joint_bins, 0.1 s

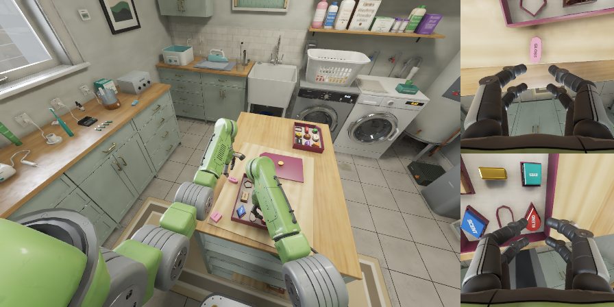R joints -28 -8 82 25 115 140 -119, 447 -40 78, -6 -25 -97, 2 -97 24, 29, tips 19 -22 146, 18 22 147, -18 22 146, -18 -23 146. L joints -2 32 28 45 130 134 122, 619 184 88, 0 0 -100, -99 16 0, 34, tips 18 25 147, 18 -25 147, -18 -25 147, -18 25 147. Torso joints 774. Base. Head 15 45. Camera 85 25 747, 69 18 -70, 26 -97 1

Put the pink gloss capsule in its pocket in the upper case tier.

132 123 128 136 128 130 142 58 128 128 128 128 128 128 128 128 128 128 128 128 124 129 126 128 129 127 130 70 128 128 128 128 128 128 128 128 128 128 128 128 128 128 128 128 128 128
